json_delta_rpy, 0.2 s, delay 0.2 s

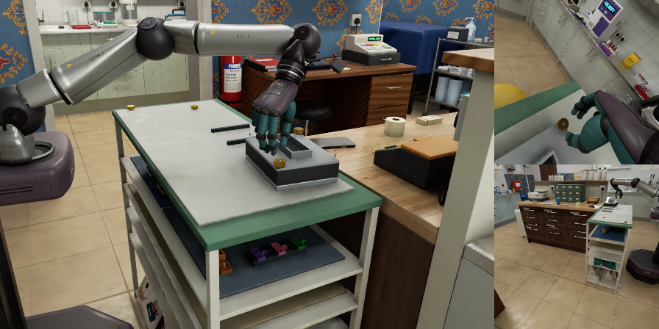R 589 -248 974, 0 0 -100, -83 -55 0, 34, tips 15 22 124, 24 71 126, 6 71 125, -10 40 66, -21 39 59. Base. Camera 236 -1030 1294, 32 86 -40, 94 -34 2

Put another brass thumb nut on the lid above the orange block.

{"arm": {"position": {"x": -14.3, "y": 41.7, "z": 0.4}, "rotation": {"roll": 0.1, "pitch": 0.0, "yaw": 8.3}, "grip": 0.40, "thumb": {"thumb_x": -0.2, "thumb_y": -1.7, "thumb_z": -0.3}, "index": {"index_x": 0.0, "index_y": 1.0, "index_z": 0.0}, "middle": {"middle_x": 0.0, "middle_y": 1.5, "middle_z": 0.0}}}
